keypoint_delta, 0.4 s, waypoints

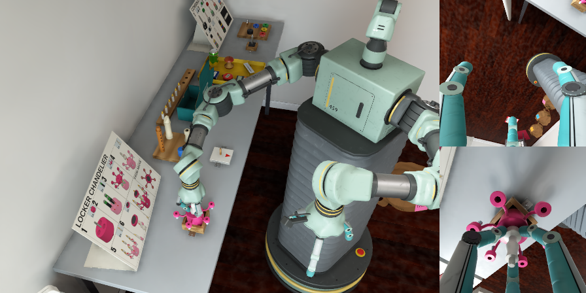R -121 1143 775, 1 100 0, 100 -1 -2, 23, tips 0 -20 146, 17 10 146, -16 10 146. L 219 835 466, 0 100 0, -64 0 77, 142, tips 0 82 147, 71 -41 147, -71 -41 147. Base. Camera 1236, -2 72 69, 100 2 0

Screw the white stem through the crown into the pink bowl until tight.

R500499500526499523471500478t500516492i479490488m520488488 L500500500500500500500500500 B500501500
